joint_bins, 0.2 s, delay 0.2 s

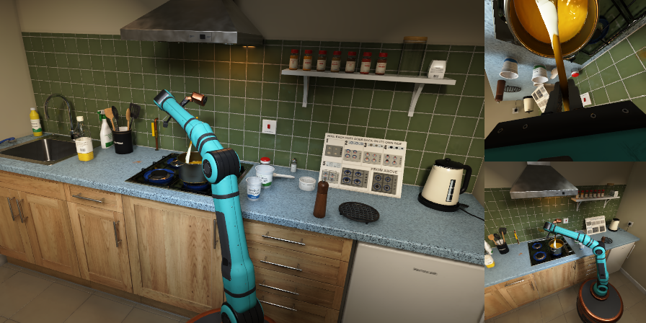R joints -72 12 66 -43 104 88, 412 599 289, 60 -30 -74, 44 90 0, 13. Base. Camera -687 -525 720, 75 56 -36, 60 -80 3

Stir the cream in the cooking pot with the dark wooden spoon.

129 129 127 125 125 130 0 128 128 128
